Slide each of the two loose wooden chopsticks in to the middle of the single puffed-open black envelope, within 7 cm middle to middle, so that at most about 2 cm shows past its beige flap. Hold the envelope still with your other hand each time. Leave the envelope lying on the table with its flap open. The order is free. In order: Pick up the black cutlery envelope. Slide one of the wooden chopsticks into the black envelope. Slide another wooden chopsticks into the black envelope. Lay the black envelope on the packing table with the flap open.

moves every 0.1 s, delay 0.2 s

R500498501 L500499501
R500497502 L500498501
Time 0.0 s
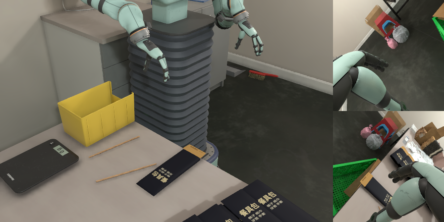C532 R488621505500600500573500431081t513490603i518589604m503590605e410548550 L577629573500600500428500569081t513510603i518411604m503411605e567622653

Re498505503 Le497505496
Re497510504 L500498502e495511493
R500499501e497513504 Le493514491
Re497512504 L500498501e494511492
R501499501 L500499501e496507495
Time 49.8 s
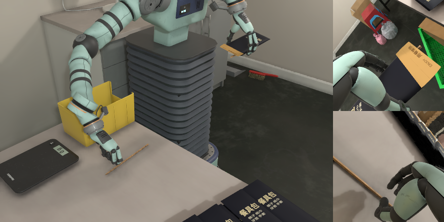C532 R453677460501600500573500431010t514523590i515555592m505536562e424611543 L559607526486598515425479562069t513501604i517420605m504420605e579569602

R499508500499499500500
R499505502
R500503501
R500502501
hold
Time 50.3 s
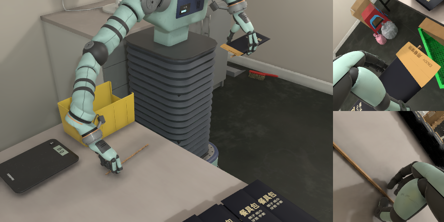C532 R452683456501600500578499437010t514523590i515555592m505536562e433616538 L559607526486598515425479562069t513501604i517420605m504420605e579569602

R500499502
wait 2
Rt500505500i500496500
hold
R500498502
Ri500496501
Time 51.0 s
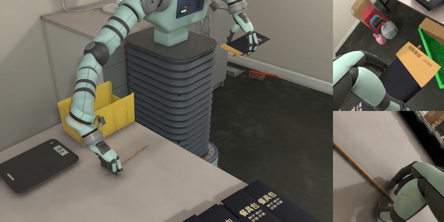C532 R452684456501600500577499437008t514525590i515554591m505536562e434617538 L559607526486598515425479562069t513501604i517420605m504420605e579569602

Ri500496501
Rt500501500
Rt500502500i500495500
Rt500503500i500495500
Rt500504500
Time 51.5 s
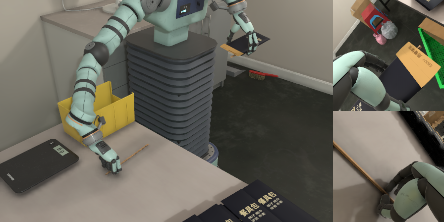C532 R452684456501600500577500437001t514528590i515548592m505536562e434617538 L559607526486598515425479562069t513501604i517420605m504420605e579569602

Rt500504500i500496500
Rt500504500
Rt500500499i500499499
Rt501502498i501497498m500500498
Rm500500497
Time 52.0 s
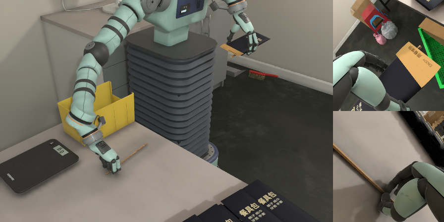C532 R452684456501600500577500437000t514532591i516544592m505536562e434616538 L559607526486598515425479562069t513501604i517420605m504420605e579569602

Rt501503498i501496498
Rm500500497
Rm500500497
hold
hold
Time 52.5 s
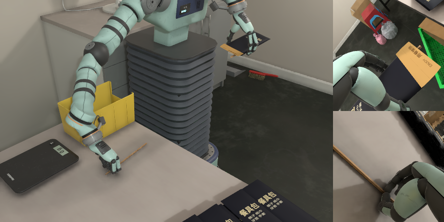C532 R452684456501600500577500437000t515531590i516544591m505536558e434617538 L559607526486598515425479562069t513501604i517420605m504420605e579569602

R500494502m500500498
R500490502
R500486502
R501482502
R502475502t500503499m500501499
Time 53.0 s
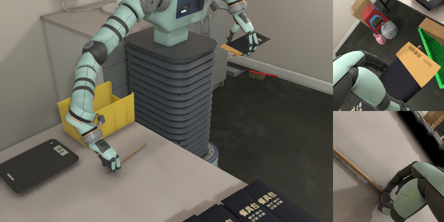C532 R452682456500600500577500437000t515531590i516544591m505536556e433616538 L559607526486598515425479562069t513501604i517420605m504420605e579569602

R506468503499500498500
R516460507497500495500
R527455510495499491500
R534455513494499488500 Lt499494501i501503501
R538457514494499487500
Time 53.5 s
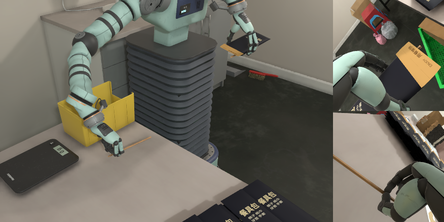C532 R458665458505600497577494437000t515531590i516544591m505537554e425609542 L559607526486598515425479562069t513501604i517420605m504420605e579569602

R540459514494499486500
R540461513493499486500
R540462513493499486500e495499506
R541461514493500486500e497499503
R541461514493500486500e500502501
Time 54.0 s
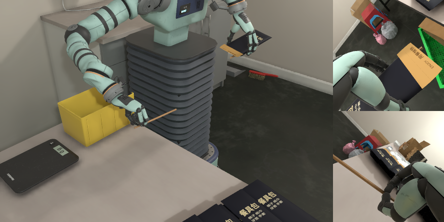C532 R479644464529595485574468440000t515531590i516544591m505537554e417604548 L559607526486598515425479562069t512501605i518420606m504420605e579569602

R541461514493499486500e502503499 Lt501495501i499504500
R540462514493499486500e504502496
R539463514494499487500e504498494
R534466513495499489500e505493491
R527471511496499491500e504489491
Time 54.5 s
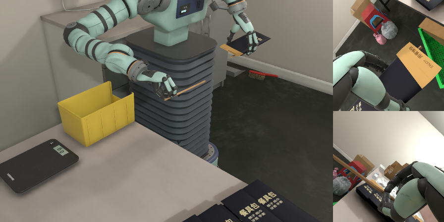C532 R503623470551582474563444446000t515531590i516544591m505537554e416602548 L559607526486598515425479562069t512501605i518421605m504420605e579569602

R520477509497499494500e503488492
R514482508498500497500e503491494
R510485507e502494496
R506487505
R503492504
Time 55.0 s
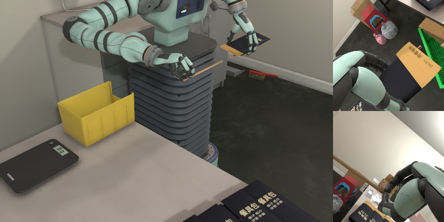C532 R515610474560574470556434450000t515531590i516544591m505537554e417596544 L559606526486598515425479562069t513501605i518421605m504420605e579569602

hold
hold
hold
R502498506500499498500 Lt502494500m499502500
R504498510501498497500
R505498510501498497500
